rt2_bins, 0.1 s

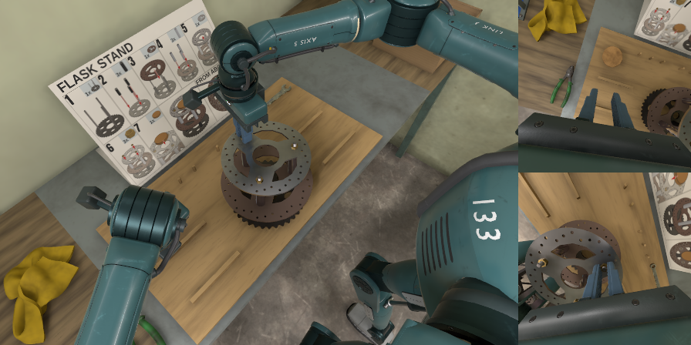R 507 -2 194, 0 0 -100, 97 -22 0, 12. L 459 269 205, 36 4 -93, 8 -100 -1, 26. Base. Camera 186 280 724, 38 -37 -85, -74 -67 -3

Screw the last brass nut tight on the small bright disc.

0 128 128 128 128 129 85 255 128 128 128 128 128 128 195 128 128 128
